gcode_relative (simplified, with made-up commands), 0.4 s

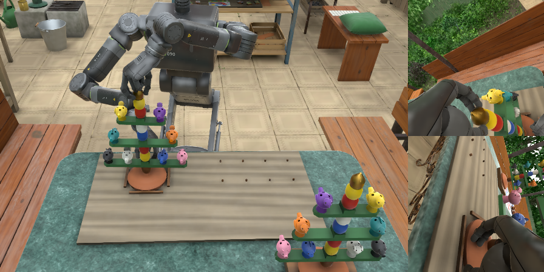R 509 -62 46, 49 -15 -86, 33 95 2, 40, tips 14 19 124, 23 74 125, 6 74 125, -10 40 66, -21 39 60. L 583 -31 383, 0 1 -100, -58 82 1, 28, tips 15 -25 125, 24 -69 125, 6 -68 125, -11 -43 56, -22 -42 51. Base. Camera 1520 297 999, -77 -10 -63, -14 99 2

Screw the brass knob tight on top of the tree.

T1 G91 G1 X0.0 Y0.0 Z0.0 A0.0 B0.0 C0.0 S45.8
T2 G91 G1 X-0.6 Y0.2 Z-0.6 A0.1 B0.2 C44.2 S34.3
T2 M100 (thumb) -0.3 4.3 -0.3
T2 M100 (index) 0.1 -2.2 0.0
T2 M100 (middle) 0.0 -2.2 0.5
T2 M100 (ring) 0.2 1.8 3.6
T2 M100 (little) -0.2 0.2 1.8
